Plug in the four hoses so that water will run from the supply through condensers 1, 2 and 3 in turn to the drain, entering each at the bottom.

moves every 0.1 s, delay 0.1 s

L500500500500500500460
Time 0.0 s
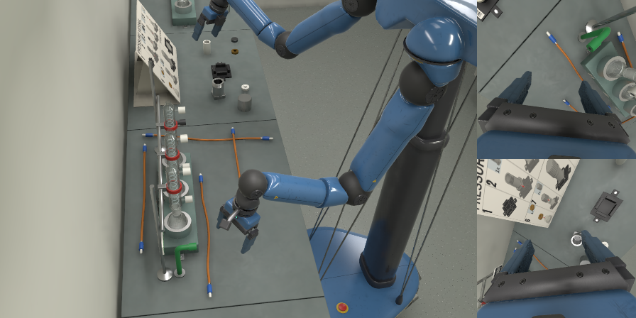C544 R467785712462593503568525569094e545761661 L496810485478598500433485572094e581779506

L500500500502493500460
L500500500504481500460
L501499500507468500500
L501499500509457500500
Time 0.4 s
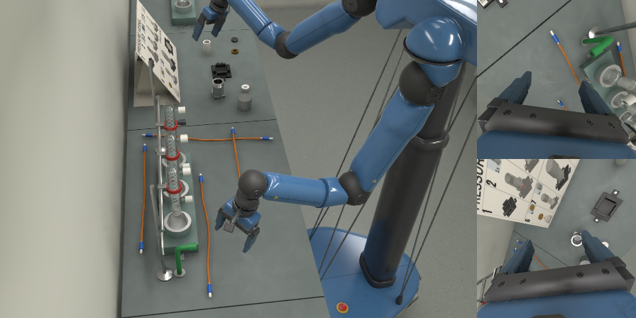C544 R467785712462593503568525569094e545761661 L496810485478598500419482556094e581779506

L500500500511452500460
L500500500511451500463
L500500500511450500500
L500500500511450500500
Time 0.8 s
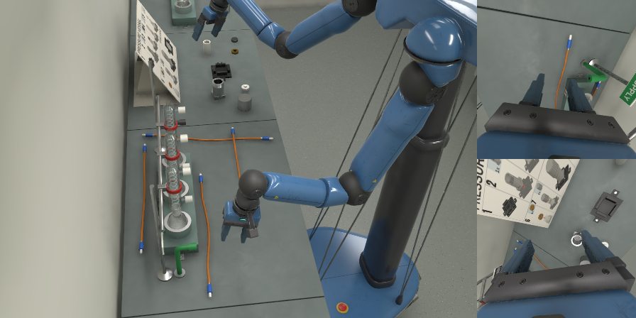C544 R467785712462593503568525569094e545761661 L496810485478598500404478485040e582779506

L500500500512450500500
L500499500512450500500
L500499500511450499500
L501500500511450499500
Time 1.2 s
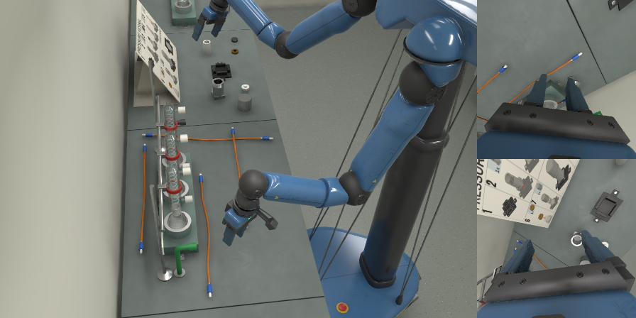C544 R467785712462593503568525569094e545761661 L496810485478598500451489413038e581779506

L501500500511450500500
L500500500511450500500
L500500500510455500500
L500499500508464500500
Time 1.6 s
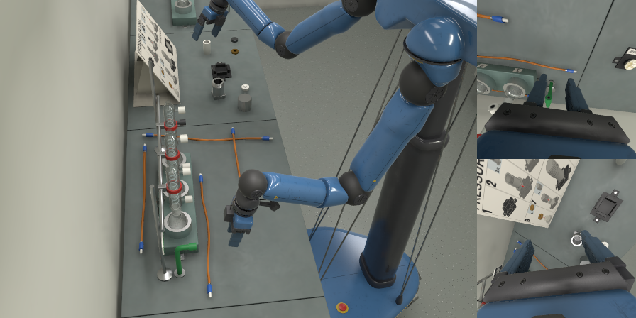C544 R467785712462593503568525569094e545761661 L496810485479598500515504401038e581779506

L500499499504476502500
L500500498500487504500
L500500498496493507500
R501499500 L500499497493494509500
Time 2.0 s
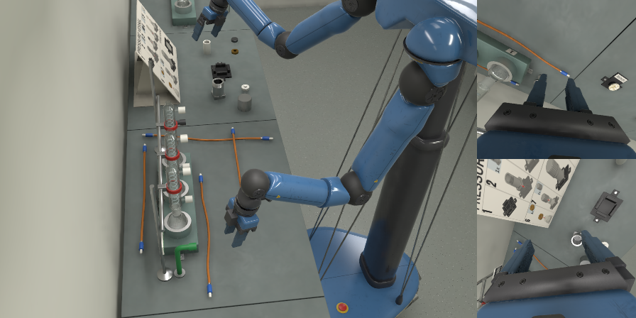C544 R467785712462593503568525569094e545761661 L496810485474597497545509411038e583780507

L500499496491493510500
L500498496491493511500
L500498496491493511500
L500498496491493510500
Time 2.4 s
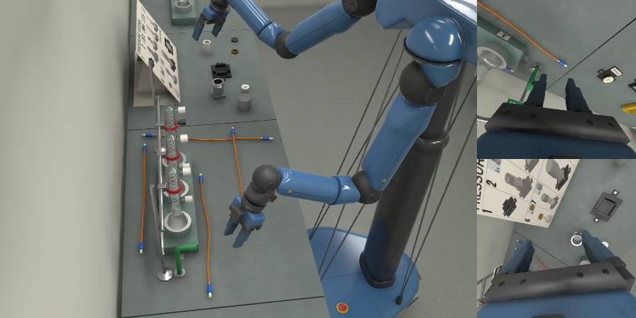C544 R467784712462593503568525569094e545761661 L496809483461590481553506416038e592782510

L500498495491493509500
L501498495490493509500
L501498496491493509500
L501498497492494508500
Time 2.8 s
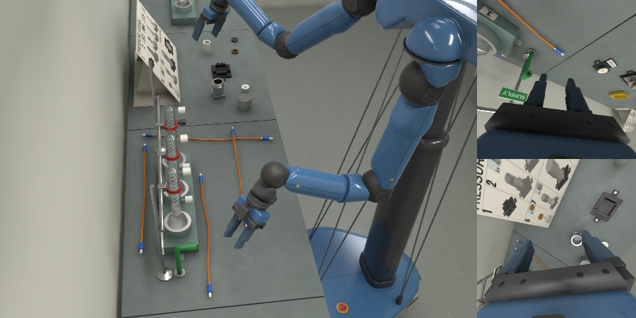C544 R467785712462593503568525569094e545761661 L496809481452580464562502421038e600784513

L501498498493496506500
L501499498495497504500
L500499499497498502500
hold
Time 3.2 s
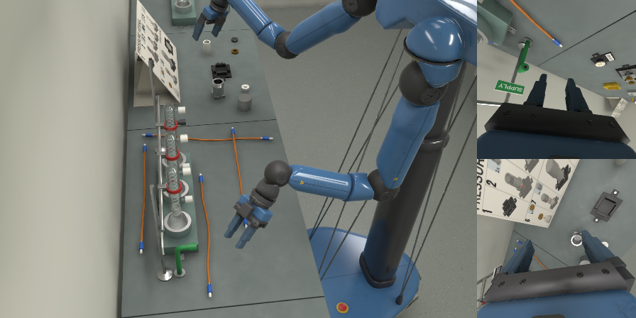C544 R467784712462593503568525569094e545761661 L496808480448571453567500425038e605784514

hold
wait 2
B500499500
B500493498
L500500500 B500482495
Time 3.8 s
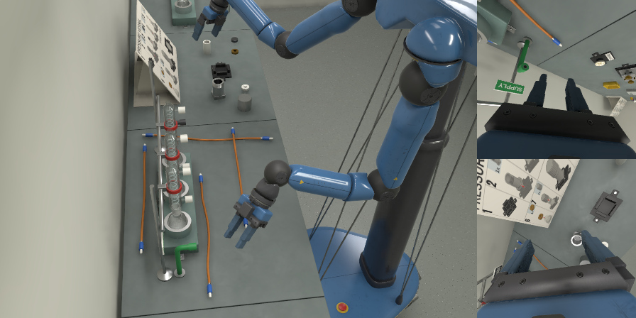C544 R467784712462593503568525569094e545761661 L496808480448572453567500425038e605784515

B501470492
B501461490
B501455489
B500453488
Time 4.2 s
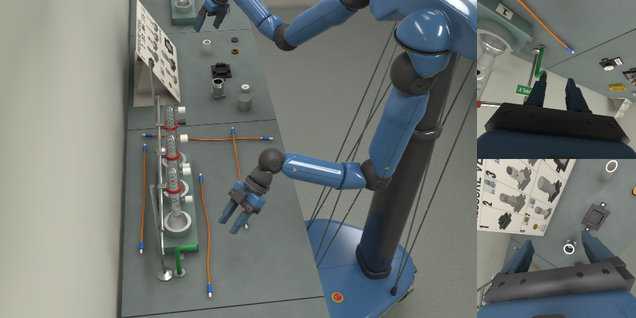C544 R468784733462593504570525567094e544761680 L490808500447572455564500423038e599784532

B500455488
B500460489
B501468492
B501478494
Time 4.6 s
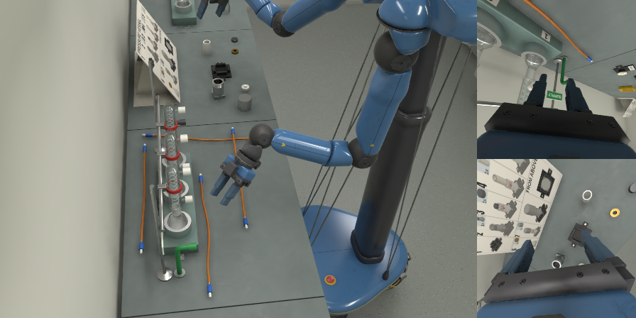C544 R470785755462593505572526564094e544761697 L485808522445571456562500422038e595784547

B500489497
hold
hold
hold
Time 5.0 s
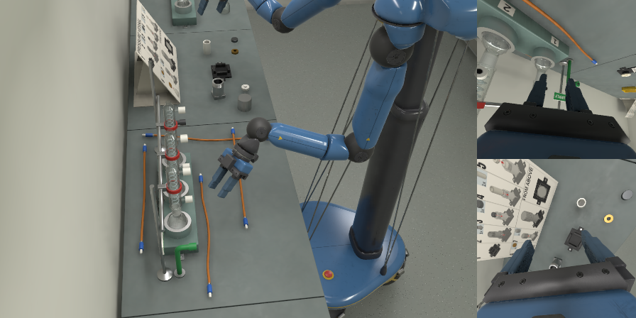C544 R470785760463593506573526564094e544761704 L483808527445571457561500421038e594784553

hold
hold
hold
hold
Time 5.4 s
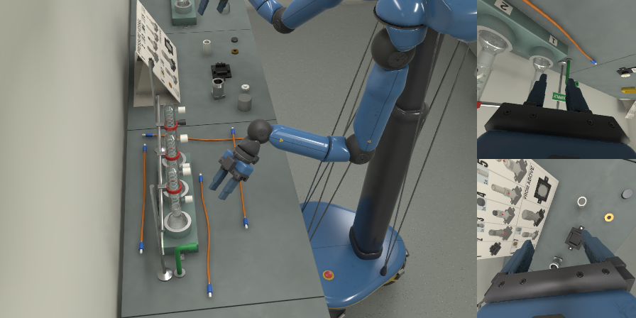C544 R470784759462593506573525564094e544761704 L484808526445571457561500421038e594784553

hold
hold
L501501497
L500506489500496500500
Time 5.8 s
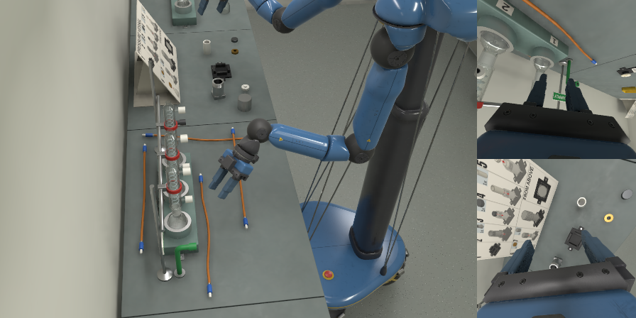C544 R470784759462593506573525564094e544761704 L484808526445571457561500421038e594784553

L499513480499492501500
L497520469499488501500
L497525460499485501500
L498527457499484501500
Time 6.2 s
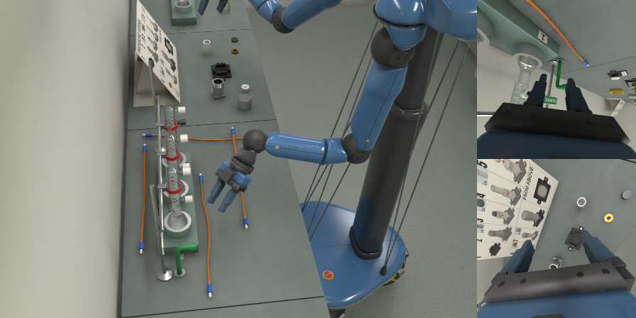C544 R470785760462593506573526564094e544761704 L483817513452570447574500433038e590784552

L499527457499483501500
L499527457499483501500
L498527458498484501500
L497527458498484501500
